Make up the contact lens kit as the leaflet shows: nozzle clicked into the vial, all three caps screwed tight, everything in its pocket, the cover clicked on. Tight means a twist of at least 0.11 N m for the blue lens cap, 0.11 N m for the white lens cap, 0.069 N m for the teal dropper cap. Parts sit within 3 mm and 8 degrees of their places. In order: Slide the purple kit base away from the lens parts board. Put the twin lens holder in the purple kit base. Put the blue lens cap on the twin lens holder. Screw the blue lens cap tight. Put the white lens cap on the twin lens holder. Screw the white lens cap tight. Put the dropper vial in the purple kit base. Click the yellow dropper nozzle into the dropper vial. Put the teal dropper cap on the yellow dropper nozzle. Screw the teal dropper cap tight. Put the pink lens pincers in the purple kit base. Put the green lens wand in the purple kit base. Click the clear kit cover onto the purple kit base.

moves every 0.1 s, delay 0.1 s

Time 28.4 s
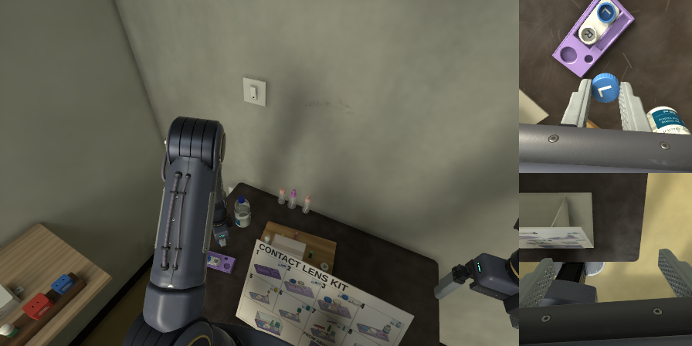C544 R598617285500600500592500460110e579535212 L460691361501600500463500593029e467559334

L472529486500491500500
L485530492500493500500
L493524496500495500500
L498513499
hold
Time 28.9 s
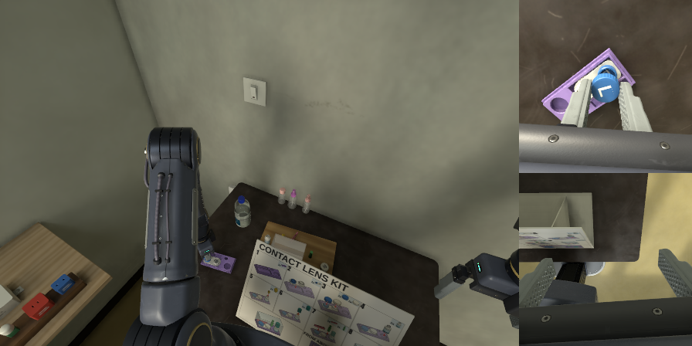C544 R598616285500600500592500460110e580535212 L448704354500600500449500586029e455569341

hold
hold
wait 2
L501500499
hold
hold
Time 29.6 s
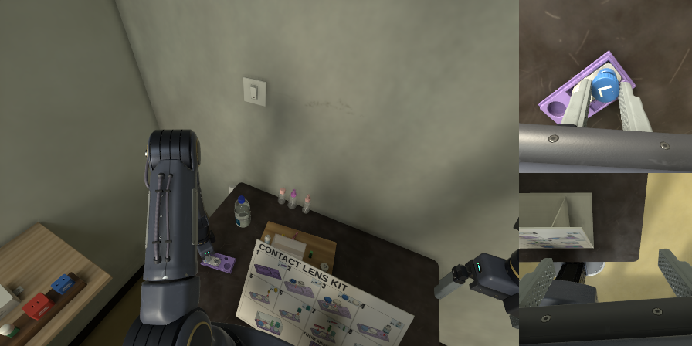C544 R598617285500600500592500460110e580535212 L448706355500600500449500586029e455570342

L500499499
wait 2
L499503499
L499507500
L499511500
L500512500501500500500
L500510499
